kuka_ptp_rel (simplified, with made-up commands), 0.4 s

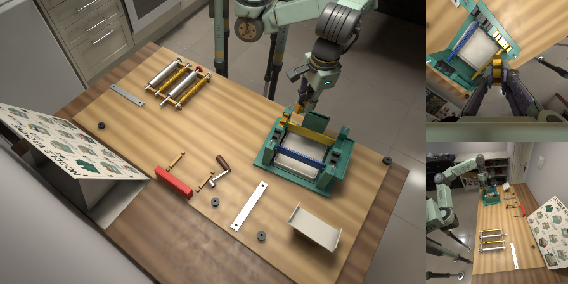R joints -76 117 70 94 60 106 39, 653 166 197, -1 -1 -100, -92 -39 1, 15. Torso joints 587. Base. Camera 1196 -11 795, -54 -9 -83, -12 99 -3

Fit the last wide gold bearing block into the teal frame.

PTP_REL {A1 5.70, A2 1.65, A3 11.04, A4 -19.14, A5 3.26, A6 -0.78, A7 -18.44}
GRIP(0.0)
